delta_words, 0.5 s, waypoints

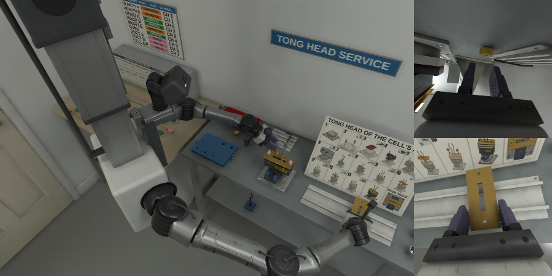R 507 1152 566, 42 65 64, 84 -1 -54, 58. L 239 1163 986, 74 62 -27, 34 0 94, 31. Base. Camera 1215, -6 74 67, 100 8 0

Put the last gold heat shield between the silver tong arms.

R left 68 up 129 away 70 ccw 30 close 10 L right 0 tipaway 0 B500500500
